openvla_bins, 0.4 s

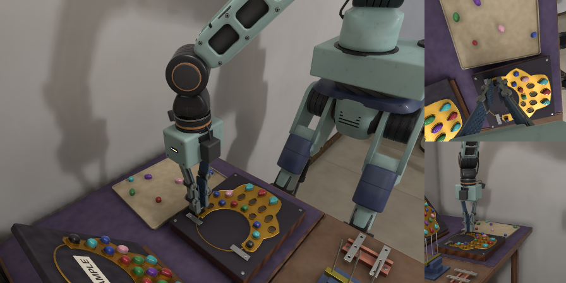R -28 123 615, 3 84 54, 68 -41 60, 11. Base. Camera 494, -3 -84 -54

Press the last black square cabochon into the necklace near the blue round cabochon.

128 136 133 128 128 128 13 128 128 128
